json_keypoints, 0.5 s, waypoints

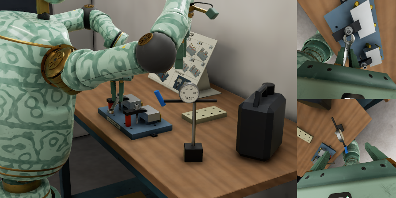R 397 -334 333, -1 0 -100, -61 -79 0, 110. L 379 48 96, 0 0 -100, 78 -63 0, 15. Base. Camera -329 -1454 716, 45 82 -35, 87 -49 -1
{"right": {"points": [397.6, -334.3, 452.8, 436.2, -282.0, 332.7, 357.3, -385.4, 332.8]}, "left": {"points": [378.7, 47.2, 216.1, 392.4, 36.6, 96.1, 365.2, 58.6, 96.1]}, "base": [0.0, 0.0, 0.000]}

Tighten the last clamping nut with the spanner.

{"right": {"points": [397.4, -334.4, 452.8, 436.1, -282.2, 332.8, 357.2, -385.5, 332.8]}, "left": {"points": [368.2, 62.5, 216.5, 374.1, 54.7, 96.5, 362.9, 71.4, 96.5]}, "base": [-0.1, -0.1, 0.000]}
